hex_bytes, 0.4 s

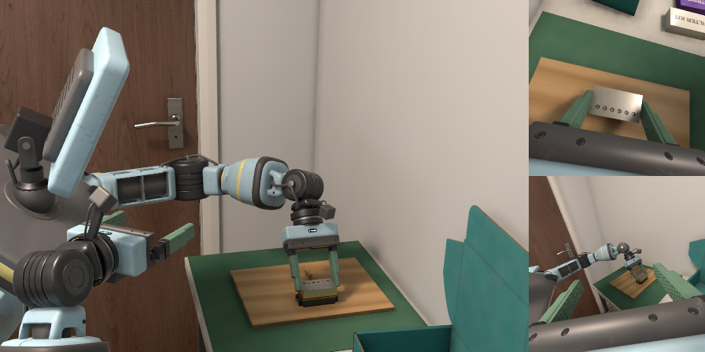R -161 420 920, 43 7 90, 90 -3 -43, 110. L 115 701 1254, 14 81 -57, -97 0 -24, 71. Camera 1552, 0 35 94, 100 -1 0

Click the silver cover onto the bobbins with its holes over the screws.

80080080080080080000079C7FF88F7F27EE7F6720
